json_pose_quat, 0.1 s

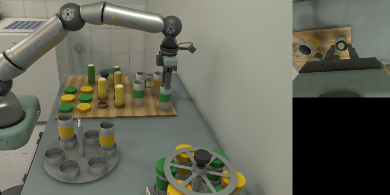R 690 -37 978, 0 1 -100, 0 -100 -1, 43. Base. Camera 466 -972 1414, 14 87 -47, 99 -13 5
{"arm": {"position": [0.690, -0.037, 0.978], "rotation": [0.003, -1.000, 0.000, 0.000], "gripper": 0.043}, "base": [0.000, 0.000, 0.000]}

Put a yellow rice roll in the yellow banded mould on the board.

{"arm": {"position": [0.687, -0.034, 0.984], "rotation": [0.002, -1.000, 0.000, 0.000]}}
